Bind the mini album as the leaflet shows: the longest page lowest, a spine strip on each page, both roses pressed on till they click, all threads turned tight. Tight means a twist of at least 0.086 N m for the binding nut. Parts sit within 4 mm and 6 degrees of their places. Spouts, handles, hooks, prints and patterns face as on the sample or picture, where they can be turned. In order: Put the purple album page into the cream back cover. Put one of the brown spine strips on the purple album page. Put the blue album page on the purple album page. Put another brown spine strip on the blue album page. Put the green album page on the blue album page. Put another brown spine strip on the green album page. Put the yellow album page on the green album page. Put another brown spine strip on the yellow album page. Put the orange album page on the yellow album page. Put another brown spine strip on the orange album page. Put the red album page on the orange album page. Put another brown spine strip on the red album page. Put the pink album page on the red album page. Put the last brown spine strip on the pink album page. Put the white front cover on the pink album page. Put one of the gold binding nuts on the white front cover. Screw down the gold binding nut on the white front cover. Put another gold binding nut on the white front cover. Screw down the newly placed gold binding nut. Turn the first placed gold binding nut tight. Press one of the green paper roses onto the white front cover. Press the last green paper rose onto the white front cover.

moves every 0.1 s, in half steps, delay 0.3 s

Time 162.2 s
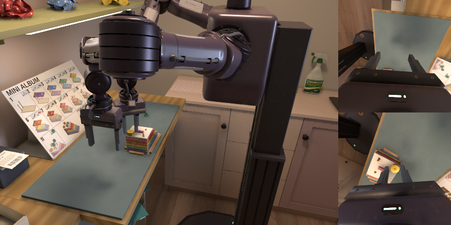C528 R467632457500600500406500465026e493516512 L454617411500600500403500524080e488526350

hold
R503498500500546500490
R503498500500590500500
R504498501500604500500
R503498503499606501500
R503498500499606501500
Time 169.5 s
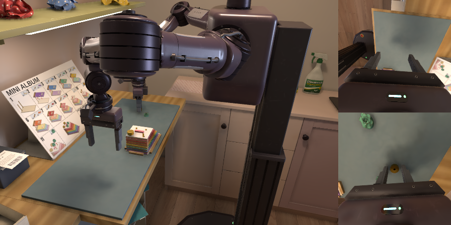C528 R466651544500600500498500600031e519536573 L454617411500600500403500524080e488526349

hold
hold
hold
hold
R501498499
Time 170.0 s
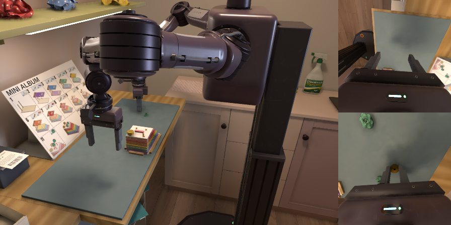C528 R466651544500600500498500600023e519536573 L454617411500600500403500524080e488526349

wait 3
R501484499e506510506
R503466497500498500500e511506508
R506440486500488500500e513484507
R508416469500474500500
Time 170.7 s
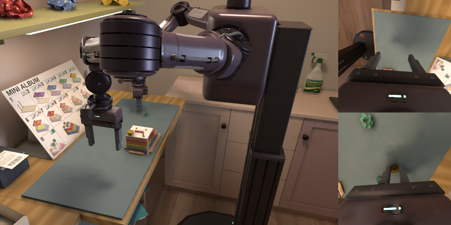C528 R465651544500600500498500600023e519537574 L454617411500600500403500524080e488525349

R510402442500452500500
R516404414500430500500
R518414391501414499500
R518430380501404499500
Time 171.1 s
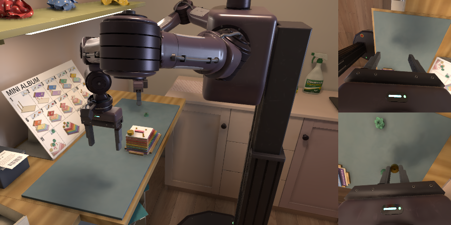C528 R466636539500600500483500599023e522531575 L454617411500600500403500524080e488526349

R520456376499402499500e445458436
R523480376499402499500
R523494376500402500500
R521498377499402501500
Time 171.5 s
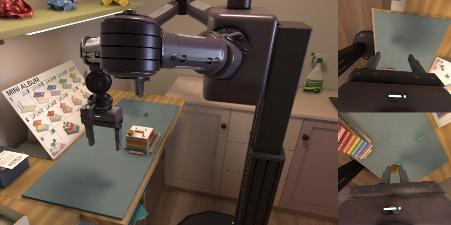C528 R470619515500600500425500566023e514520564 L454617411500600500403500524080e488526349

R521500377497402500500
R521500377499402499500
R521498380500402500500e463482393
R520498387499406501500e475482395
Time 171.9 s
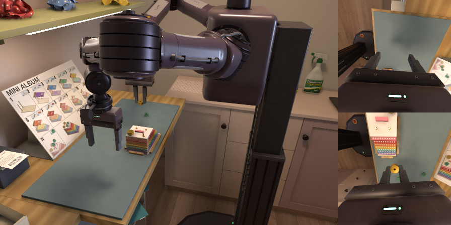C528 R474617491500600501400500505023e504517551 L454617411500600500403500524080e488526349

R517498409497422500500e484490414
R514500435497442500500
R508502463499466501500
R504504487500484500500
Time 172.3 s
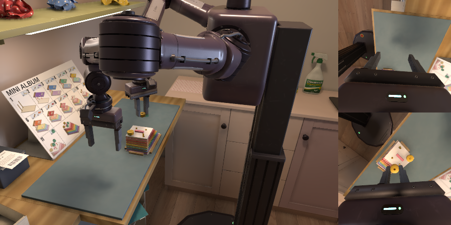C528 R478617461500600500428500430023e495513523 L454617411500600500403500524080e488525350

R501506499
R501508501
hold
hold
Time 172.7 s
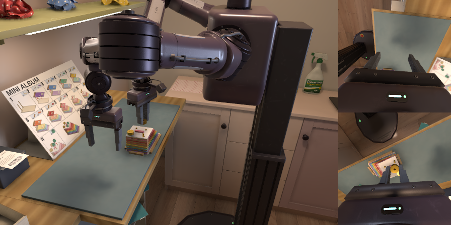C528 R480618454500600500446500416023e494513518 L454617411500600500403500524080e488525350

hold
hold
hold
hold
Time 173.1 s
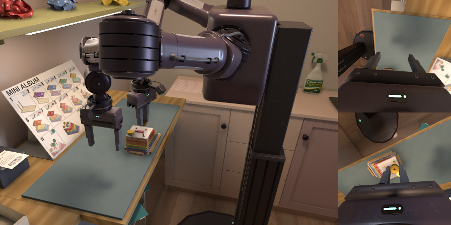C528 R480619454500600500446500416023e494513518 L454617411500600500403500524080e488525350

R503500503
hold
hold
R503498503
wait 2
R497498503
R493498504499500501500
R493498504
R493498504
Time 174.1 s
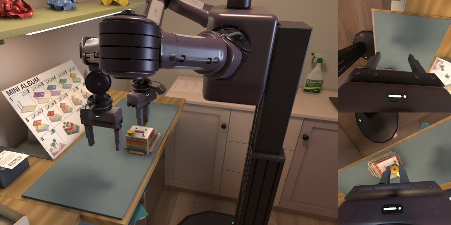C528 R480619454500600500446500416023e494513518 L454617411500600500403500524080e488525350

hold
hold
hold
hold
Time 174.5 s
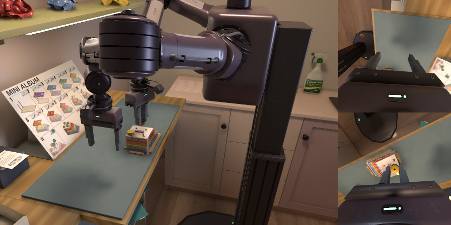C528 R477619455500600499446500416023e494513518 L454617411500600500403500524080e488525350

R506500500
R510500499
R513504499
R513512499
R508524500
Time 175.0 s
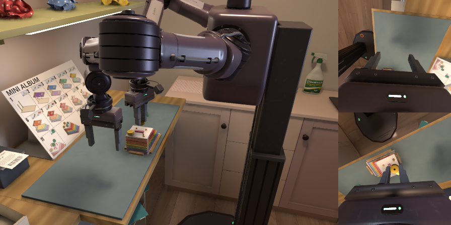C528 R478619454500600500446500416023e494513518 L454617411500600500403500524080e488525350

R504534501
R503538503
R504536501
R503526500
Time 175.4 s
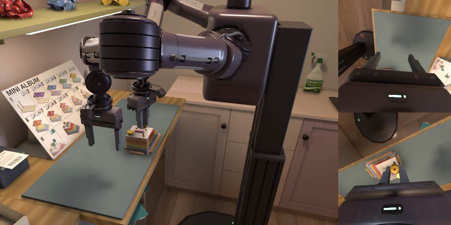C528 R479625454500600500446500416023e493516517 L454617411500600500403500524080e488525350

R501514501
R503506503
hold
hold
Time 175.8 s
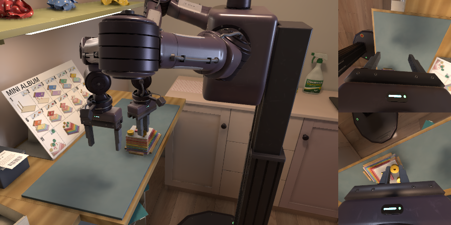C528 R479631454500600500446500416023e492520516 L454617411500600500403500524080e488525350

R504500501500548500506
R503500500500598500500
R503500500499614501500
R503500500499616501500
R503500500500616500500
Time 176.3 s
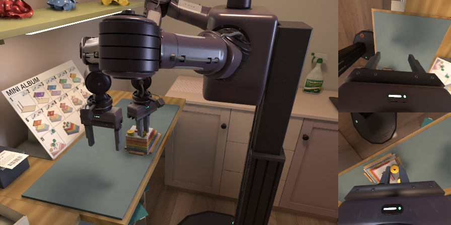C528 R479631454500600500434500425023e491522516 L454617411500600500403500524080e488525350

R501500501500616500500
R501500501500616500500e497526511
R501500501497616500500e500508503
R501500501499616501500e500500500
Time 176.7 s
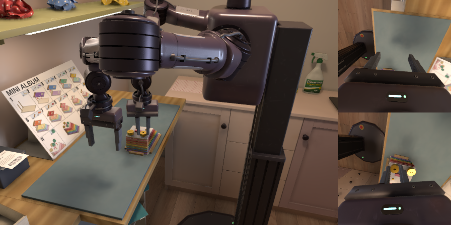C528 R479631454500600500401500515024e489532521 L454617411500600500403500524080e488525350

R501500501500616500500e499504499
R501500501500616500500e499506501
R501500501500616500500e500502497
R501500501500616500500e500496497
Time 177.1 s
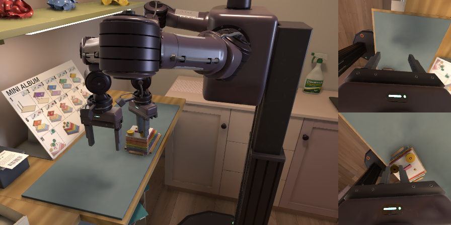C528 R479631454499600500449500586024e489533521 L454617411500600500403500524080e488525350

R503500503499616501500e500500500
R503500503499616501500e500498500
R503500503499616499500e500504500
R503500503499616499500e500502497
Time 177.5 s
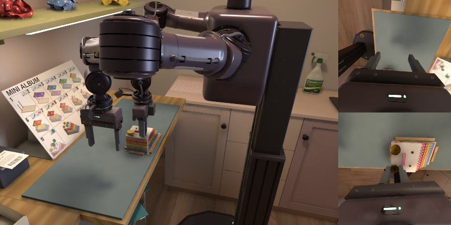C528 R479631454500600500534500594024e489533521 L454617411500600500403500524080e488525350

R503500503500616500500e500500497
R503500503500616500500e500500497
R503500503500616500500e500502500
R503500503500616500500e499504499
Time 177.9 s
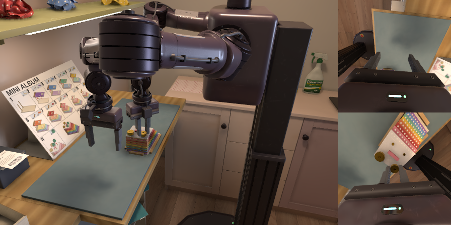C528 R479631454500600500590501543024e489533522 L454617411500600500403500524080e488525350

R504500501499616499500e500498497
R504500501499616499500e500500497
R504500501500608500510
R504500501500568500500
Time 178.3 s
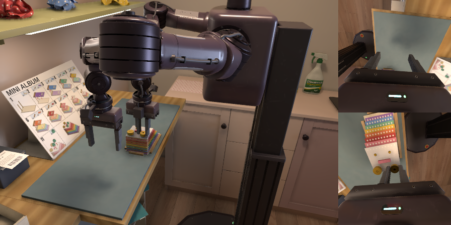C528 R479631454499600500585500447024e489533521 L454617411500600500403500524080e488525350

hold
hold
hold
R501498501
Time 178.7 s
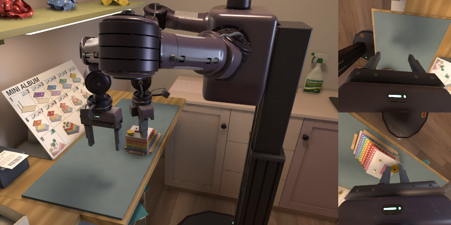C528 R479631454499600500537500407024e489535522 L454617411500600500403500524080e488526350

R501498501500492500500
R501498501500454500500
R503498500500412500500e501474490
R503498500500394500500
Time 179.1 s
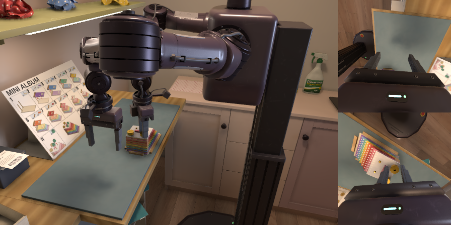C528 R479631454500600500538500407034e489535522 L454617411500600500403500524080e488526350

R501498501500390500500e504464484
R503500503500388500500
R503498503500388500500
R501498501500390500500e507464482
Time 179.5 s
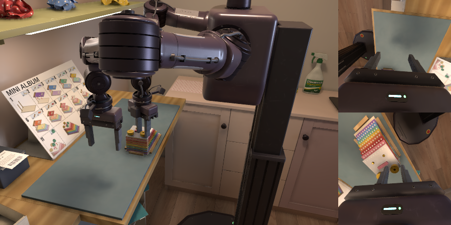C528 R479631454500600500580500441034e489531520 L454617411500600500403500524080e488525350

R503498500499390501500
R504500501499390501500
R503500503500390500500e511464475
R501498501501390501500
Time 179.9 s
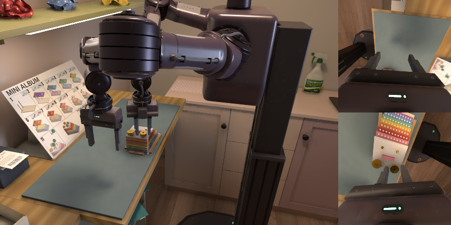C528 R479631454500600500595500532034e491521516 L454617411500600500403500524080e488526350

R501498501500390503500e508478480
R503498500500390500500e503492494
R501498501500390500500e499502499
R501500501500390500500e497506503
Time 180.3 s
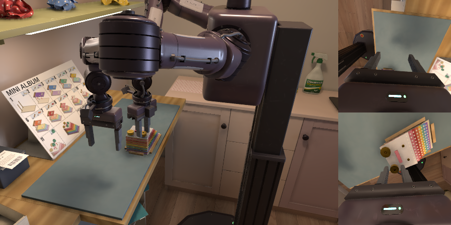C528 R479632454499600500539500592034e494514511 L454617411500600500403500524080e488526350

R503500503500390500500e501496499
R503498503500390500500e501498496
R503498500500390500500e499504501
R503498500500390500500e499502499
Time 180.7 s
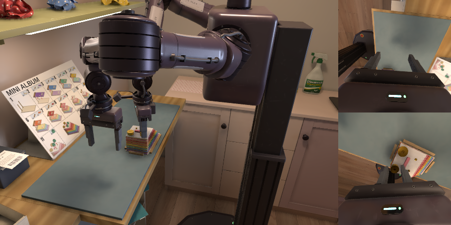C528 R479632454500600500467500594034e494514511 L454617411500600500403500524080e488525350

R501498501499390501500e499502499
R503500503499390501500e497506503
R503500503500390500500e499504499
R501498501501388501500e500502494
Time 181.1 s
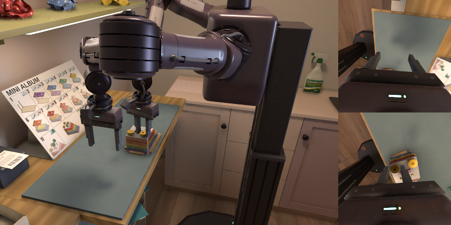C528 R479631454500600500404500528034e494513511 L454617411500600500403500524080e488525350

R501498501501390501500e499506499
R504500501500390500500
R503500500500398500487
R503498500500436500500
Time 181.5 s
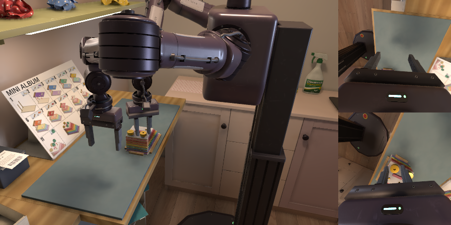C528 R479631454499600500416499446034e494514511 L454617411500600500403500524080e488526350

R503498503500478500500
hold
hold
hold
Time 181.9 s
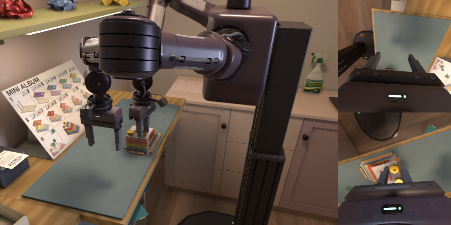C528 R479632454500600500460500408034e495511508 L454617411500600500403500524080e488526350

hold
R501498501500500500496
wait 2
R503498500500546500500
R503498500500592500500
R503498500500606500500
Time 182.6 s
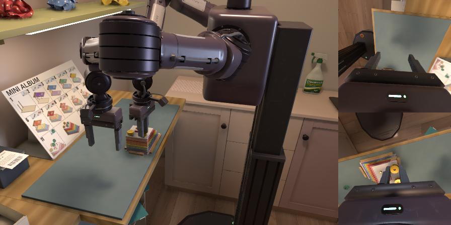C528 R479632454500600500460500408024e495511508 L454617411500600500403500524080e488526350

R504498501497608500500
R503498500497608500500
R501498501500608500500
R501498501500608500500
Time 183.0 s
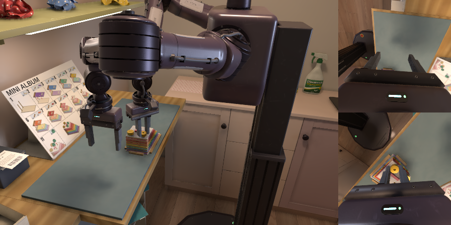C528 R479632454500600500413500451024e493515511 L454617411500600500403500524080e488526350

R504500501500608500500
R504500501499608501500
R503498500497608500500
R503498500499608499500
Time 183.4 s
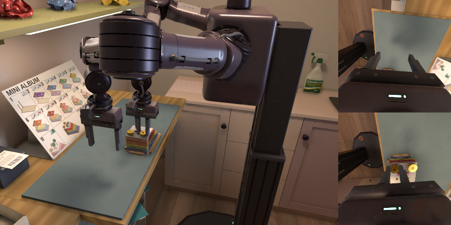C528 R479632454500600500409499541024e490526518 L454617411500600500403500524080e488526350

R503498500500608500500
R504500501500608500500e499512504
R501498501499608499500e500500500
R501498501500608500500e500496500
